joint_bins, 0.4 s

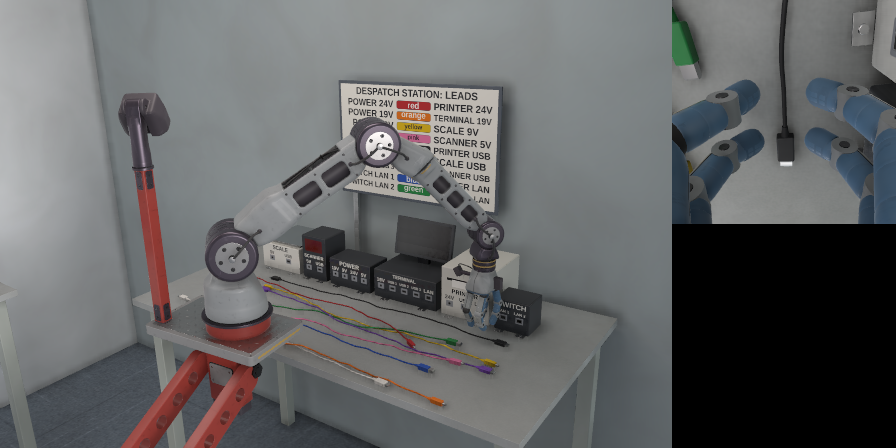R joints 48 51 86 0 43 -37, 697 -471 853, 0 1 -100, 98 -18 -1, 28, tips 18 -22 147, 18 22 147, -18 22 147, -18 -22 147. Torso joints 441. Base. Camera -838 -1025 1661, 80 52 -31, 54 -84 -4

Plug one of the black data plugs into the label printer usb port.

134 145 113 128 127 120 56 128 128 128 128 128 128 128 128 128 128 128 128 128 128 128 128
